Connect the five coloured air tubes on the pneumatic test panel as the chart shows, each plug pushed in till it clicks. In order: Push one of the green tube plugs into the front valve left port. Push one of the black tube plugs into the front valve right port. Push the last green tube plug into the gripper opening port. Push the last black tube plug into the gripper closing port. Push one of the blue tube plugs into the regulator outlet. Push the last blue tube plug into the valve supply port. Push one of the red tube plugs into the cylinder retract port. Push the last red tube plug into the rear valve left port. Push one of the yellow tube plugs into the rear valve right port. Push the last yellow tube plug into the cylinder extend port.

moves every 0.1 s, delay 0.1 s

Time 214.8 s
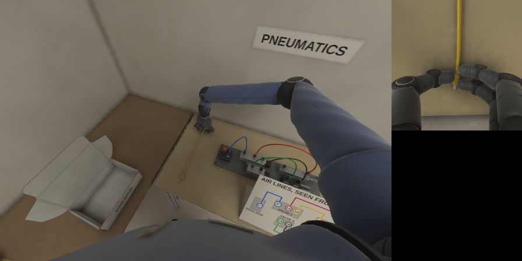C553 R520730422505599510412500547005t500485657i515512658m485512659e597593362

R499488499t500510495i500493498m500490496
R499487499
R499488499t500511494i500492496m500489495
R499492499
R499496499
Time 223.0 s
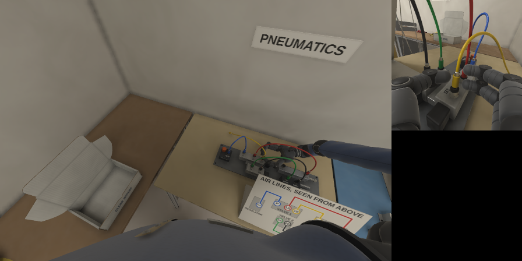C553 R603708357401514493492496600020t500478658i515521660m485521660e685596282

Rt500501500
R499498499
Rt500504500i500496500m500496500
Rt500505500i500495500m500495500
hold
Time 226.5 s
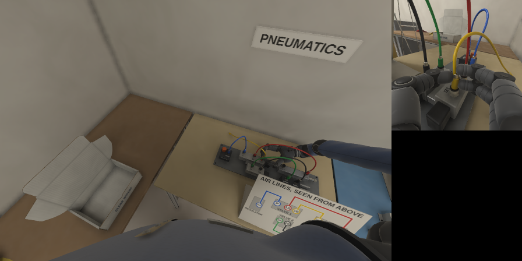C553 R603710357401514492492497600004t500483658i515507659m485513659e684597283

hold
Rt500514492i500489494m500491496
Rt500503497i500502498m500501499
Rt500491502i500512500m500512501
Rt500487501i500518500m500514501
Rt500487501i500520500m500514501
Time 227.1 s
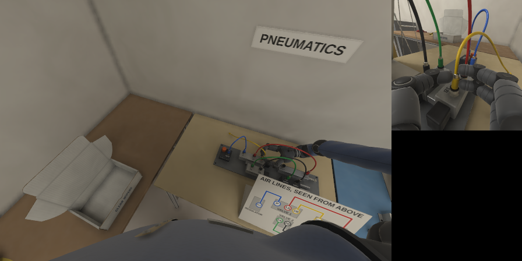C553 R603710357401514493492497600010t500481658i515512659m485516659e684598283

Rt500493500i500512501m500507501
Rt500498500i500505501
hold
Rt500501500i500499500
hold
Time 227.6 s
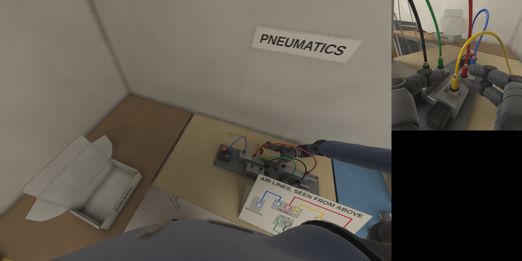C553 R603710357401514492492497600037t500469659i515529660m485528660e684598283

R506496500
R518491502500501498500
R528486507500504494500
R531482514499508487500e515470487
R528479519498510481500
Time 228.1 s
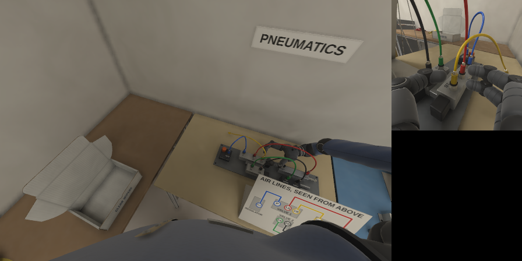C553 R612707359402520496496497600036t500470659i515528660m485528660e688590279

R521476524498510477500
R510477525498508475500
R500477526497505474500
R491478526498501473500
R486478526498499473500
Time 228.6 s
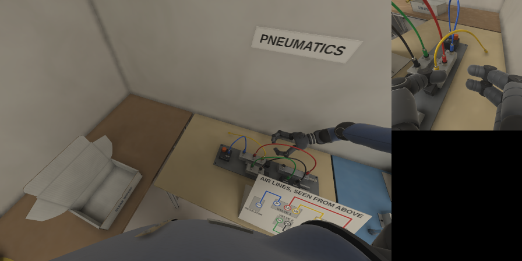C553 R619698373419558507509500600036t500470659i515528660m485528660e693572275

R483480524499496474500
R481482522501493475500
R480486519502489476500
R478489517503486478500
R477492515504483480500
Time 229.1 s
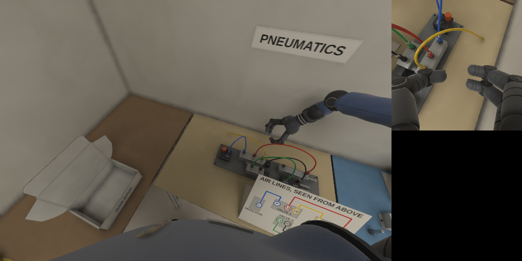C553 R612690384450587502497496600036t500470659i515528660m485528660e688566291

R476493512505480481500
R476495511505479482500
R475496510505479483500
R475497511505478484500
R475499510504478485500e471493544
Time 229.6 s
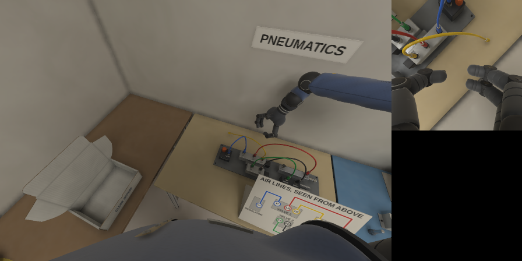C553 R603688390477597499464493593036t500470659i515528660m485528660e680564307

R474501510504477487500e471493541
R475501510503477489500
R476502509503476491500
R476504509502475493500
R476505509501475495500
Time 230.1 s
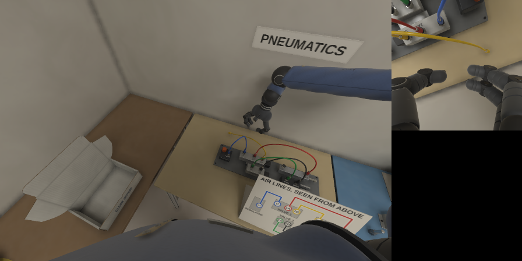C553 R591689396499600501425498566036t500470659i515528660m485528660e664561328

R476506510500475496500e475498526
R476507509499474498500
R476508510498474500500
R477508510497474500500
R477509510496474500500
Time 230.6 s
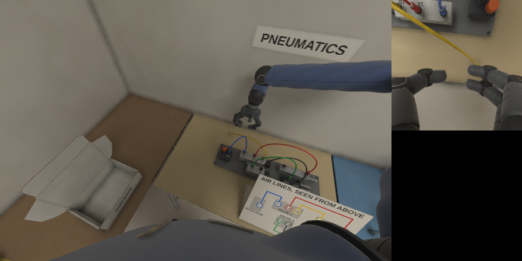C553 R581692401502600500405502530036t500470659i515528660m485528660e654559338

R477511510494474499500
R478513511493475497500e457502531
R478515512492476495500
R478516513491478493500
R480519513489479491500
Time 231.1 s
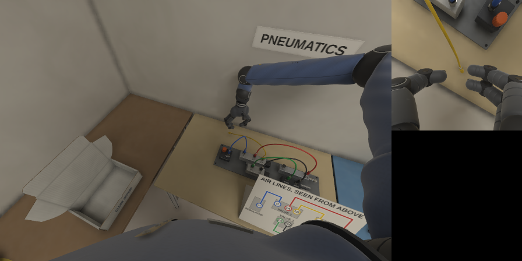C553 R569700408509599488402507480036t500470659i515528660m485528660e628562356

R481519513489481489500
R482518512489482489500
R483518511490483489500
R485518511490484489500
R493521504493487491500e435524511
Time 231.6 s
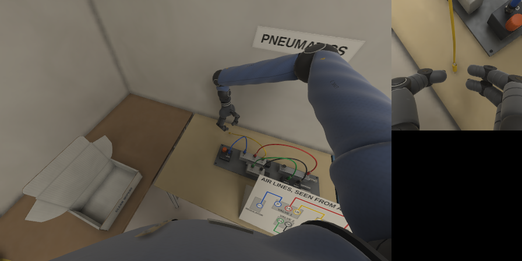C553 R561710414531592475417514447036t500470659i515528660m485528660e590570369

R501524496496492493500e457519504
R506517494499496496500e479512501
R503507496
hold
hold
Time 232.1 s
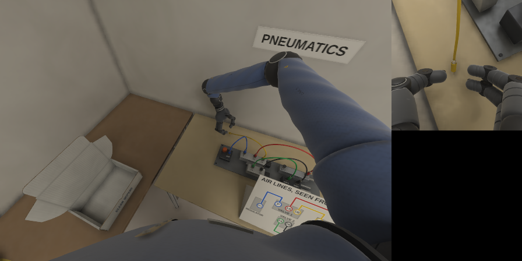C553 R562718414541587474424517437036t500470659i515528660m485528660e580575370

hold
hold
hold
R500498498
hold
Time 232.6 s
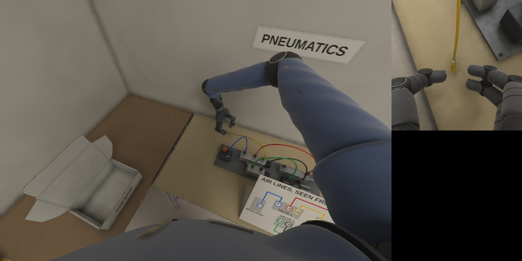C553 R562718414541587474424517437036t500470659i515528660m485528660e580574370

hold
hold
R506507497496498498500t500502500i500499500m500499500
R513515495492497496500t500504499i500496499m500496499
R513517494493497496500t500503500i500497500m500496500
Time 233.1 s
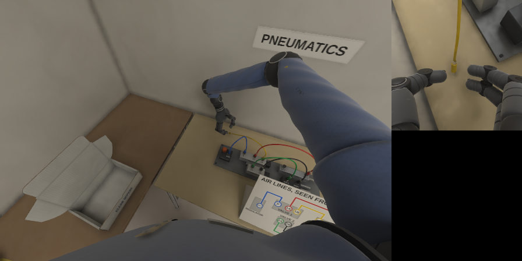C553 R563719414542587473425517436035t500470659i515528660m485528660e579576370

R509512495t500503499i500497499m500497499
R508510494500499498500t500509496i500492497m500492497
R507509493t500500499i500499500m500499500
R503506495t500504499i500495499m500495499
R500501497500500500500t500497503i500502502m500502502
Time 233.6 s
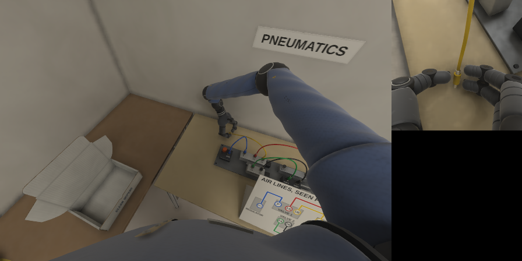C553 R569727411546583469427516433021t500478656i515521658m485521658e574584369

Rt500498502m500502502
R499499499m500504502
Rt500504500i500496500m500498501
Rt500506500i500495500m500497501
Ri500495500m500496501
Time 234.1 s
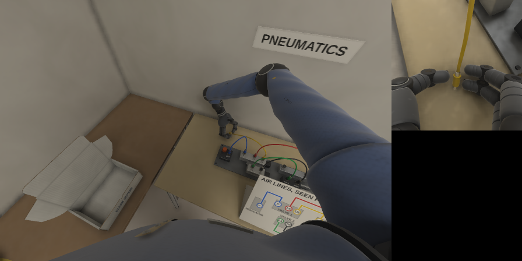C553 R569727411546583469427515433020t500478659i515521660m485520659e574584369

Rt500504500i500495500m500496501
Rt500503500i500495500m500496501
Rt500503500i500495500m500496501
Rt500499500i500495500m500499501
Rt500502498i500498499m500498499
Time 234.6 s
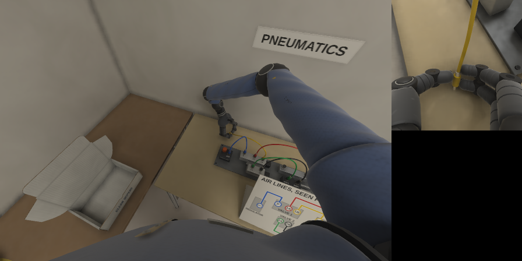C553 R569727411546583469427515433010t500483659i515515660m485515660e574584369

Rt500509495i500493496m500493497
Rt500515491i500489493m500488494
Rt500515492i500489494m500488494
Rt500512493i500490495m500490495
Rt500510495i500492496m500491496
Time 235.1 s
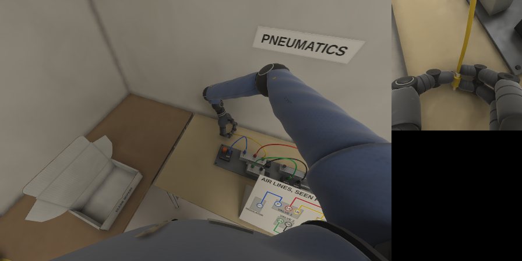C553 R569728411546583469427515433005t500485657i515512659m485514659e574584369

hold
Ri500491496
R499497498
R500495498
R501492498
R501490497
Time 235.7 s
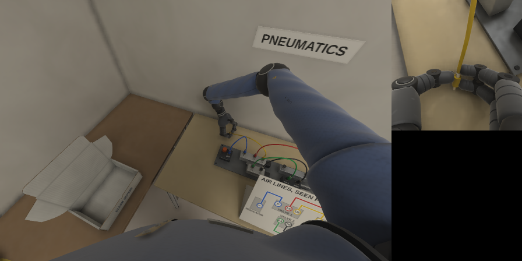C553 R569727411546583469427516433005t500485657i515512659m485514660e575584369

R502488497
R502487496
R503485496
R502485496
R501490497
